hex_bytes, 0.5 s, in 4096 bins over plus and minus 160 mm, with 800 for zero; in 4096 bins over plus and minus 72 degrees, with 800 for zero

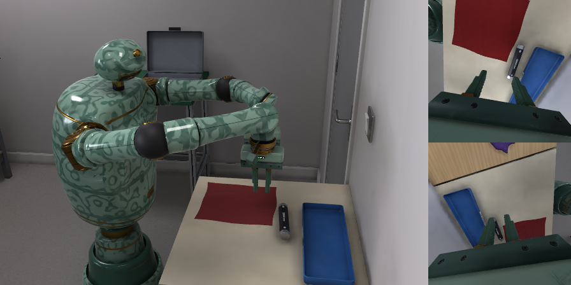R 113 668 1079, 0 100 1, -98 0 19, 22. L 132 702 1284, -1 100 0, 100 1 -9, 56. Base. Camera 933, -1 44 90, 100 3 0

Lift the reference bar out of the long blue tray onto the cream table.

7FD7EEA60800800800CDE7F4809A638008008007E4800800800
